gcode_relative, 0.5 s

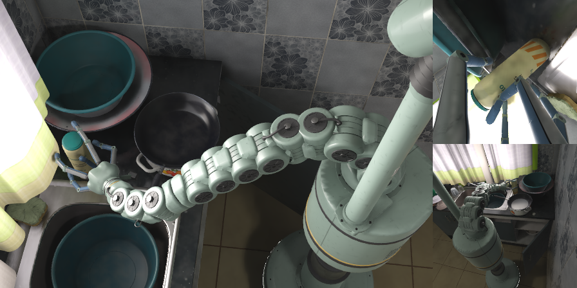R 640 520 1023, 93 4 -37, -5 100 -1, 113, tips 0 -53 191, -37 12 116, 39 54 191, -39 54 192, -99 -32 190. Camera -198 647 2446, 38 -28 -88, -62 -78 -2

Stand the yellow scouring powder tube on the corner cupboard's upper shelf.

G91 G1 X0.3 Y-0.3 Z0.0 A0.0 B0.0 C0.0 S58.3
M100 (thumb) 0.0 27.2 -0.3
M100 (middle) -18.5 -25.8 0.5
M100 (ring) 19.2 -26.7 0.2
